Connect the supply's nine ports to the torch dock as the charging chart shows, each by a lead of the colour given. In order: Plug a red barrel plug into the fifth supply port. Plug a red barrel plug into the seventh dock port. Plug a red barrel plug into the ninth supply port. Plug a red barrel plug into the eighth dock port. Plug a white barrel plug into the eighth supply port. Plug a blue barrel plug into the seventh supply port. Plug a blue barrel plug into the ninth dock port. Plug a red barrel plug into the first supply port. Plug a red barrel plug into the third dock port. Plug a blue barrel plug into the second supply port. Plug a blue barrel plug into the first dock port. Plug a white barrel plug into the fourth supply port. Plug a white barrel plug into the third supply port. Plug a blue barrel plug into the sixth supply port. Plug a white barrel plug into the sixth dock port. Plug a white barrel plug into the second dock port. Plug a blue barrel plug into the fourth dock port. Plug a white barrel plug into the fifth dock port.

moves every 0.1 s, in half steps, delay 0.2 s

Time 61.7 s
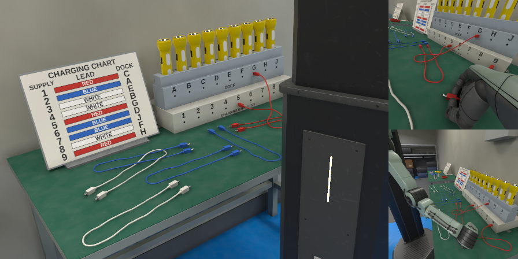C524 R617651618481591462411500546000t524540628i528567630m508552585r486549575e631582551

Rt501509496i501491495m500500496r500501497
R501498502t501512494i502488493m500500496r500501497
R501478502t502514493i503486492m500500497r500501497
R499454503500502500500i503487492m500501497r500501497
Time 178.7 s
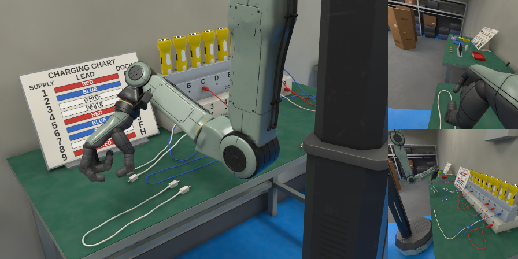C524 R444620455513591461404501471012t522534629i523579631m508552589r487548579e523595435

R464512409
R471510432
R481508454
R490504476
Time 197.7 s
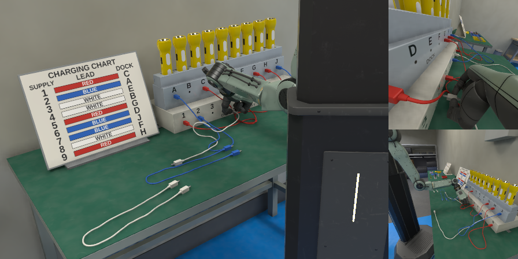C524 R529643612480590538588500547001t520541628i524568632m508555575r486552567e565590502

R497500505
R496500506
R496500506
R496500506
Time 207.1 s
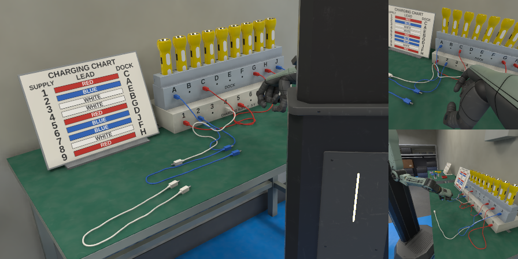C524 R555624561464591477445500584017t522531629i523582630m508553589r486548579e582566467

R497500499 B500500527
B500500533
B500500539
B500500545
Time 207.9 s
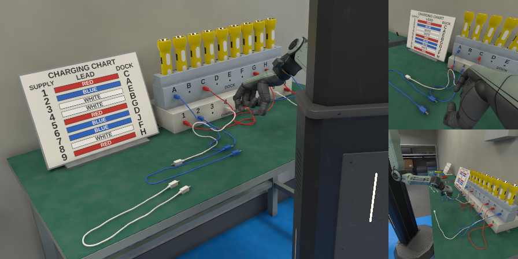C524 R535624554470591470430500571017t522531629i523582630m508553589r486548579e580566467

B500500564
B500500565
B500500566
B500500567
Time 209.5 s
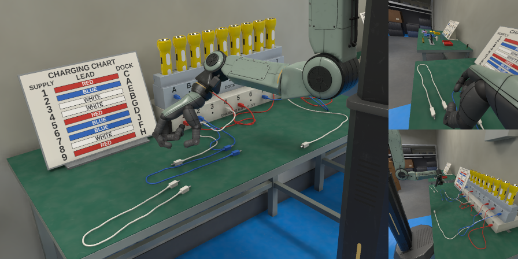C524 R481624498498591458400500505017t522531629i523582630m508553589r486548579e573566464

B500500519
B500500513
R501500502
hold
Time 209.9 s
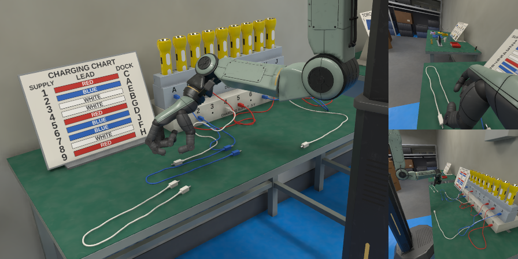C524 R478624490501591458400500497017t522531629i523582630m508553589r486548579e572566464

hold
R499502498500490500500 B500500500
R499506496500476500500
R495510497500458500500
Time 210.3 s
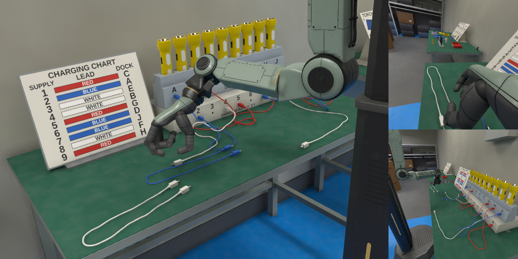C524 R477624489502591458400500496017t522531629i523582630m508553589r486548579e572566464

R495510497500442500500
R495510497500432500500
R496512499499428498500
R497514499499426498500
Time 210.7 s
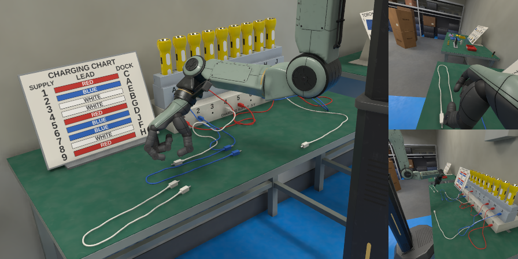C524 R477626488514591460406500466017t522531629i523582630m508553589r486548579e563567472

R497514497500426500500
R497518497500426500500
R497520497500428500500
R499524496500428500500
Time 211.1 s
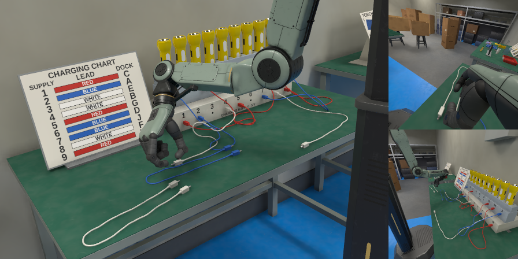C524 R478629488533591474438500421017t522531629i523582630m508553589r486548579e544564483

R499528496502430499500
R499534496502438499500
R499538496500450500500
R499536498500470500500
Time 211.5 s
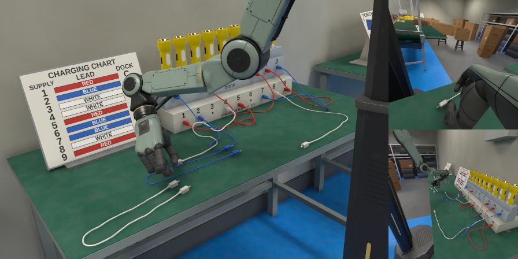C524 R478635488542591495489500401017t522531629i523582630m508553589r486548579e526557488

R500528500
R501516502501498502500
hold
hold
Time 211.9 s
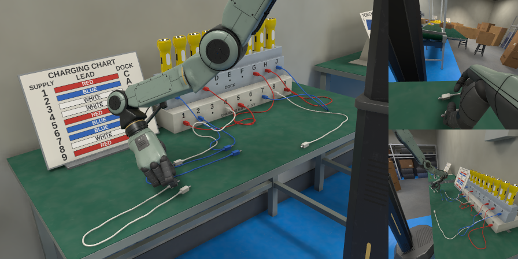C524 R478643488542590506514500401017t522531629i523582630m508553589r486548579e515552488

hold
R508502493t500502500i500499500
R517506488502496499500t500502499i500498499
R525514481509484501500t500501500i500499500
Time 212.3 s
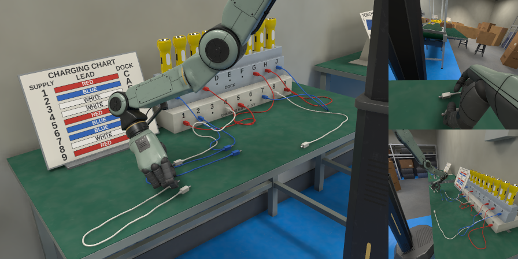C524 R478643488542591506515500401017t522531629i523582630m508553589r486548579e515552488

R527520479511474503500t500502500i500498500
R522524484509478501500t501504499i501496499m500500497r500500497
R510524491504484501500t500500501i500499500m500499500r500500501
R508518491495474497500t500501500m500500501r500500501
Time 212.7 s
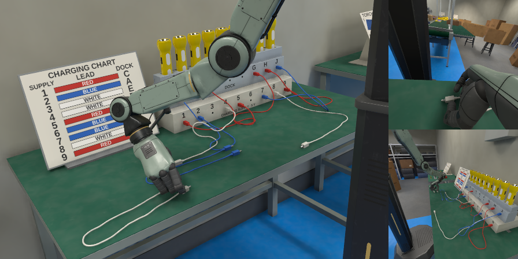C524 R483646485540591515525505403015t522532628i523580630m508553589r486548579e521556483

R509508489485464494500t500502500i500498500m500500501r500500501
R508506491488476495500t499504498i501496499m500500497r500500497
R503510495t498505498i501495499
Rt497505499i501495499m500500496r500500496
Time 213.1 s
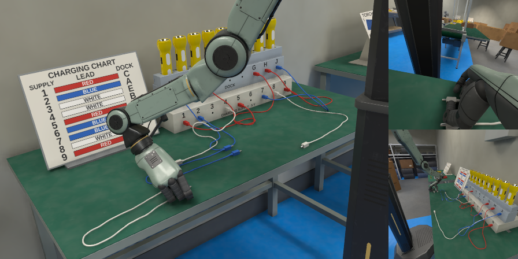C524 R485650483537590521544502410013t525533629i523579630m508552589r486548580e517554481

Rm500500497r500501497
Rt496503500i500496499
Rt496502500i500496499m500500498
Rt497503500i501495499r500500499
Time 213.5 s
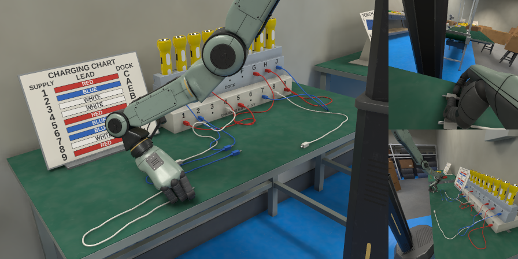C524 R485650482537591521547501412002t526541626i524573629m508552585r486549575e516553480

Rt497504499i501494499
Rt498505498i501493498r500500499
Rt498507497i501492497m500500499
Rt498508497r500500499
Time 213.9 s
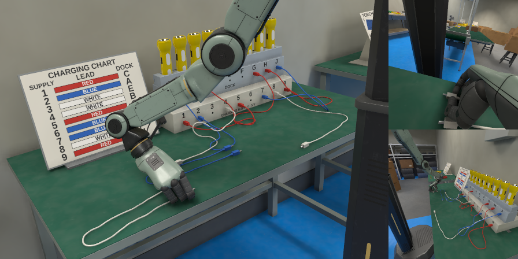C524 R485651482537591521547501412000t526543627i525571629m508552583r486549574e515553481

R498504501i501491496
Rt499509497i502490496m500501499
R498504501500500500500t499509496r500501499
Rt499510496i502489495m500500499
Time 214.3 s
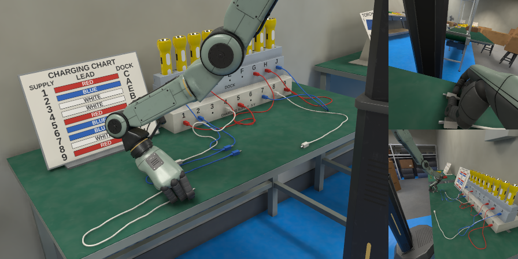C524 R485651482537591520547500412000t525543627i524571629m508552582r486549573e515553481

hold
Rt499511495i502488495m500500499r500500499
hold
Rt499512494i502487494m500501498r500500499
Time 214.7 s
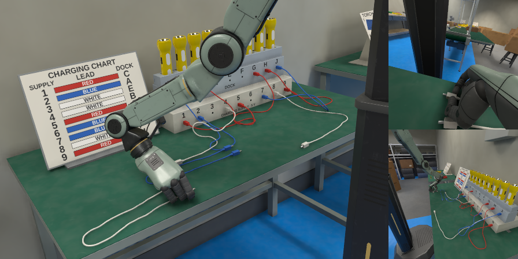C524 R485650482537591520547500412000t525543627i525571630m508553581r486550572e515553481

hold
Rt499513494i502486493r500501499
Rt500514493m500500499
Ri503485492r500500499
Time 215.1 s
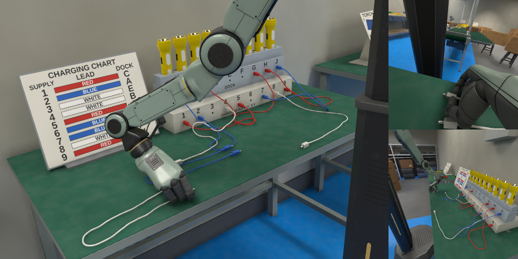C524 R485650482537591520548500412000t525543627i524571630m508553580r486550571e515553481

hold
Rt500515492i503484491m500500499r500500499
hold
Rt500511495i502489495
R500502500t500503499i501497499
R500500500t500499500i500501500m500500501r500500501
hold
Rt500498500
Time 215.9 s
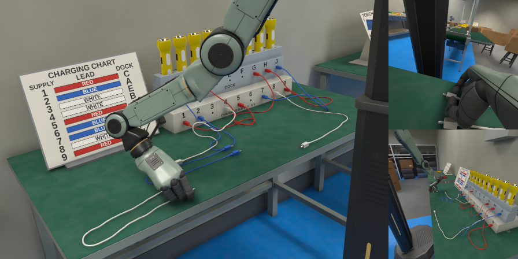C524 R485650482537591520548500412000t525543627i524571630m508554578r486551569e515553481

Ri500501500
Rt499496500i499504500
Rt499495500i499505500
Rt500496500i500503500
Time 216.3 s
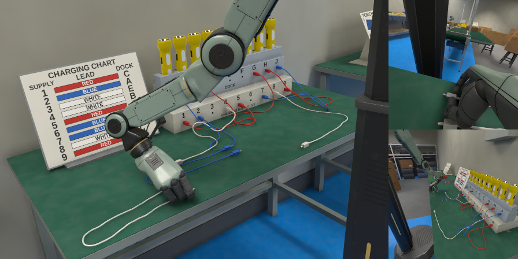C524 R485650482537591520547500412002t526541627i524572630m508554578r486551570e515553481

Rt499498500i500501500m500499504r500498504
R501500497t499499501m500499505
R504502492
R506502487m500500503r500500502
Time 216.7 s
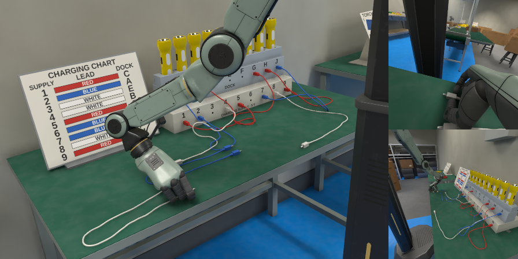C524 R485650482537591520547500412009t525537627i524576630m508553579r486550571e515553481

Rt499500500m500500504r500500503
Rt499500500m500500504r500500503
Rt499500500m500500505r500499505
Rt499504501i500497501
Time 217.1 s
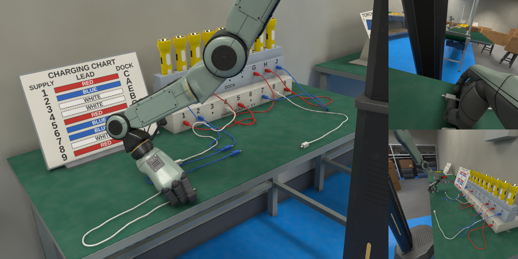C524 R486651481537591520547500412009t524536628i524576630m508552585r486549575e517554480

R500502500t499503499i500498499m500500501r500500502
Rt500509496i501492496m500500497r500501497
Rt501515493i503486493m500500496r500500496
Rt502515494i503487494m500500496r500500496
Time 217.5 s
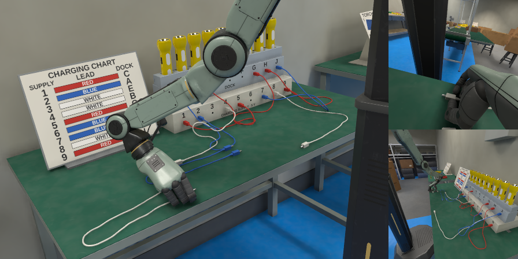C524 R486651481537591520547500412006t523539629i524575630m508552589r486548580e516554480

Rt502511495i502490496m500500496r500500497
Rt502515492i502486493m500500496r500500497
Rt502515491i502485492m500500496r500500497
Rt502518490i503483491m500500496r500501497
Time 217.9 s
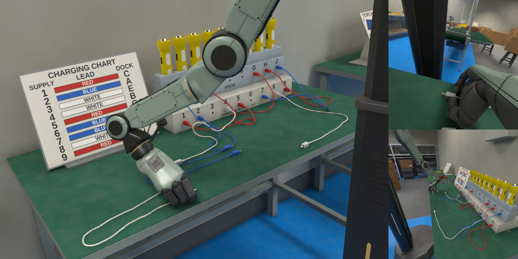C524 R486651481537591520547500412000t523543627i526571629m508552584r486549575e516554480

Rt502519490i503482491m500500496r500501497
Rr500501497
Ri504482490m500501497r500501497
hold
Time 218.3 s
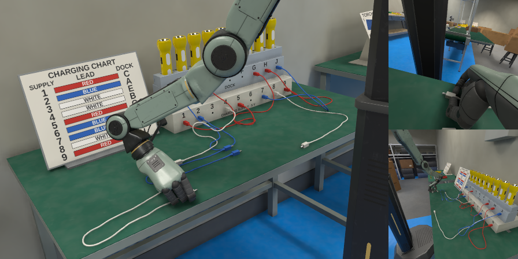C524 R486651481537591520547500412000t523543628i524571629m508553580r486549572e516554480

R500490506500504500500
R502472512500508500500m500501499r500501498
R503462528500528500500
R503462547500554500500
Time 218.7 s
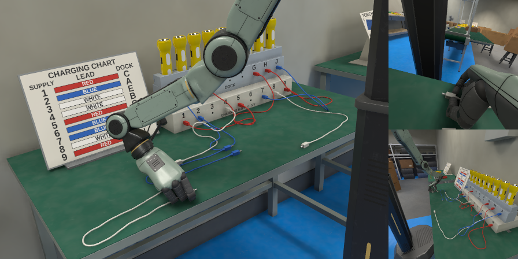C524 R486650481537591520546500411000t523543628i524571630m508554576r486550569e517554480

R505468561499572498500
R508476571499578498500
R510482575500578500500
R513486573500576500500
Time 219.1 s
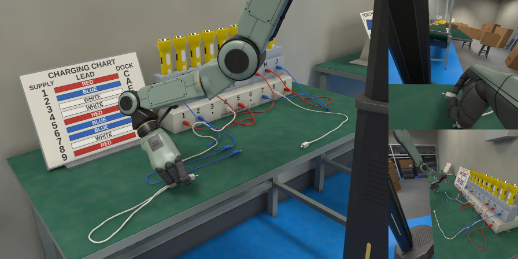C524 R487642489542591505512500401000t522543628i524571630m508554576r486551567e527558486

R515488573502576499500
R517490572502576499500
R520494573500576500500
R520496573502578499500
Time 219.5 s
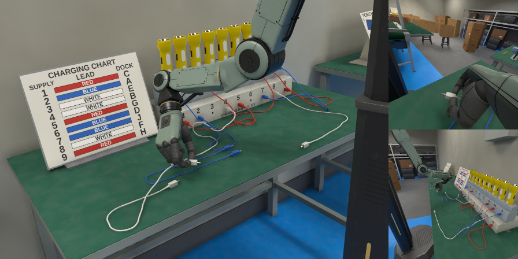C524 R489638505537591480454500411000t522543628i524571630m508554576r486551567e539561492

R521498571502578499500
R525498570502576499500
R527498569502576499500
R526500567502576499500
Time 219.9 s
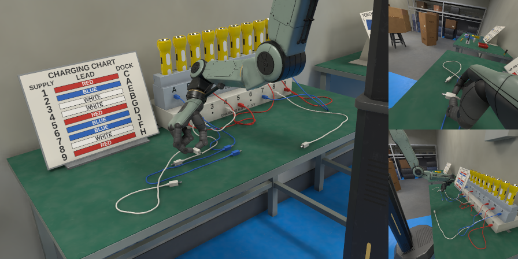C524 R493637520520590462411500454000t522543628i524571630m508554576r486551567e551563491

R527502565502576499500
R527502565502578499500
R529504564502578499500
R531504562502576499500
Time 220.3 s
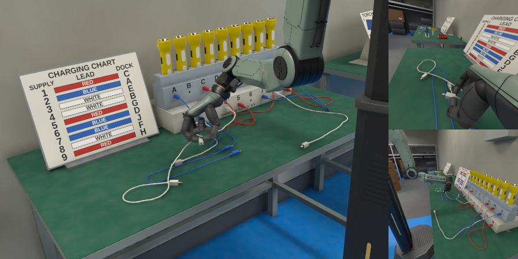C524 R497637533499590457400500503000t522543628i524571630m508554576r486551567e560566483

R531504562504578499500
R530506560503578497500
R530506553502574499500
R527506550502568499500
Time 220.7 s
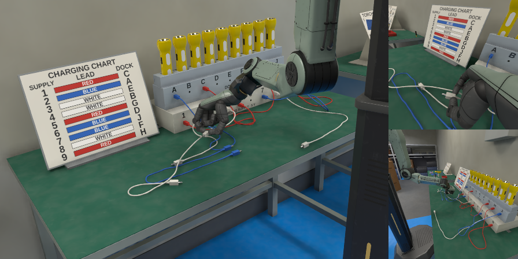C524 R503637550472590467424500565000t522543628i524571630m508554576r486551567e564567471

R525504544503560497500
R521502539503552497500
R517504532502548499500
R514504529502544499500
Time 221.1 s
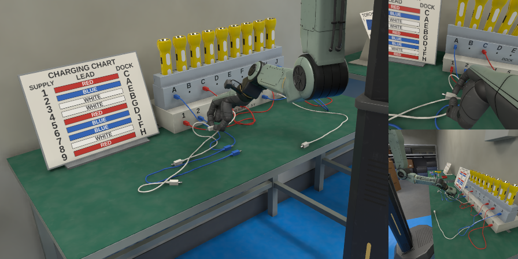C524 R509638561460590482461501592000t522543628i524571630m508554576r486551567e567566463

R513504527503540497500
R513504527503538497500
R512504525501536497500
R512504523502534499500
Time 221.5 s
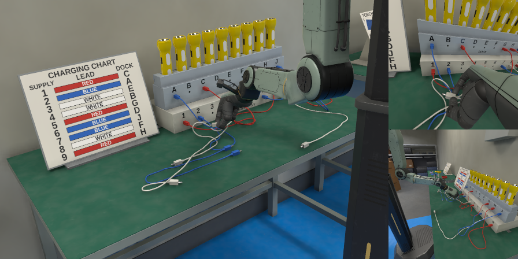C524 R513639569457590499500501600000t522543628i524571630m508554576r486551567e568566461

R512504523502536499500
R512504525499538498500
R511504528499538498500
R512506530500540500500
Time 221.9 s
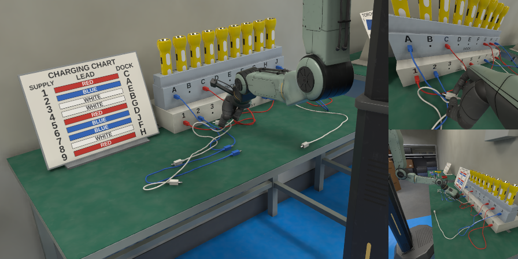C524 R516640575459590512527500596000t522543628i524571630m508554576r486551567e568566462

R512506532500544500500
R512506536499548498500
R509506539499552498500
R505508542499554498500
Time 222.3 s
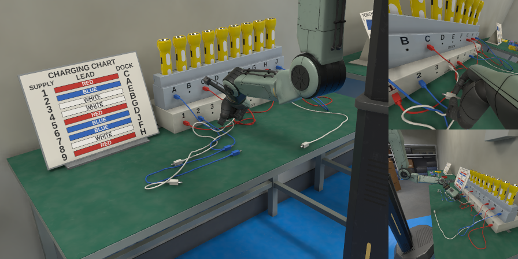C524 R519641582464590523556501583000t522543628i524571630m508554576r486551567e565567469

R500510546499552498500
R493510544500536500500
R487508538500516500500
R492504520
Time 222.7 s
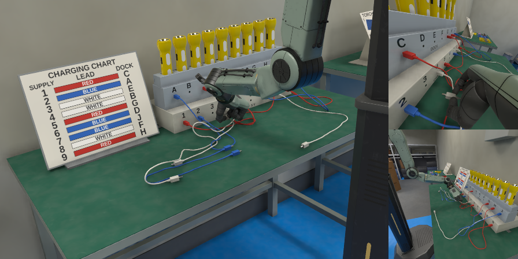C524 R521643592477590536584500555000t522543628i524571630m508554576r486551567e556565484

R497500505
hold
hold
hold
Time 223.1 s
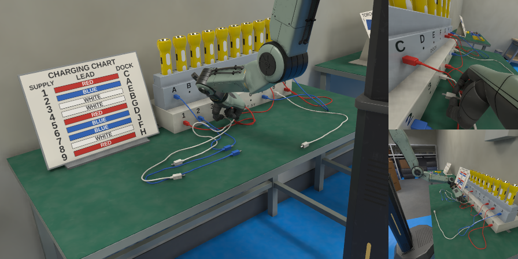C524 R520644598479590537587500549000t522543628i524571630m508554576r486551567e551563491

hold
hold
R489498506500502500500
R478498511500504500500
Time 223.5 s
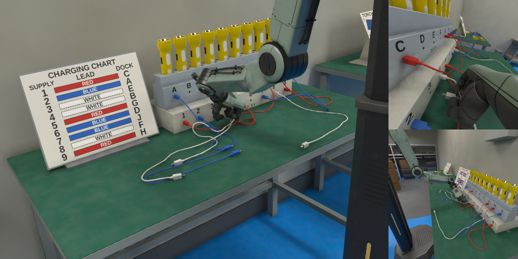C524 R520644598479590537587500549000t522543628i524571630m508554576r486551567e551564491

R478500518499504498500
R483500518
R490500514
R494500508
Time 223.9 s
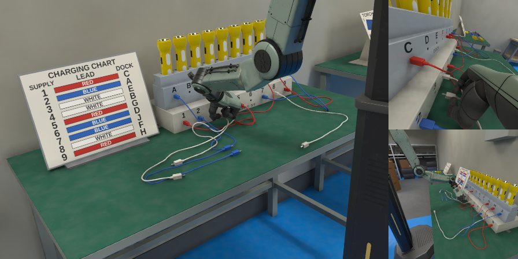C524 R516644600480591537588500547000t522543628i524571630m508554576r486551567e548562495

R496498508
R496498508
R496500506
R496500506
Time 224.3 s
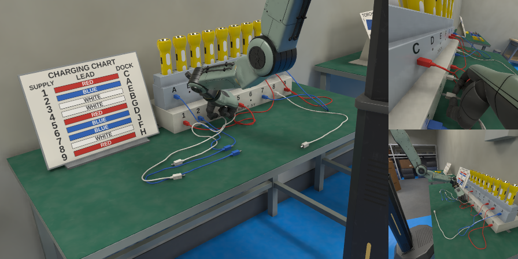C524 R515644602481591537588500547000t522543628i524571630m508554576r486551567e545561498

R497500505
R497500505
hold
hold
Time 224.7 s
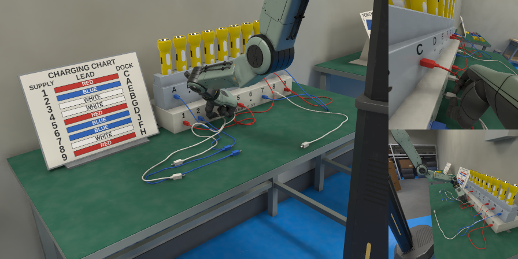C524 R514644603481591537588500547000t522543628i524571630m508554576r486551567e545560499

R490498509
R486498515498500501500
R486496515
R488498514500500500500
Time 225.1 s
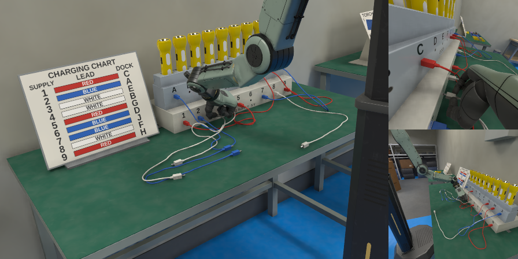C524 R513644604481591537589500547000t522544628i524571630m508554576r486551567e544560500

R488498514
R488498514
R488496514t507518490i504481488
R488496514
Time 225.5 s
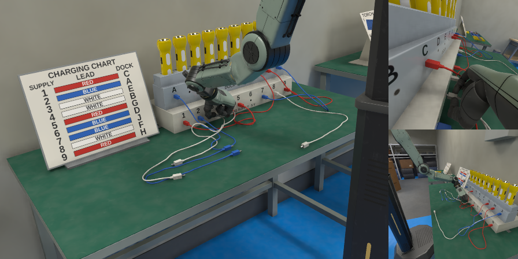C524 R512644605481591537589500546000t519544627i524571630m508554576r486551567e542559502

R487496513t506519490i504480489
R489498510
R495498504
R501498496
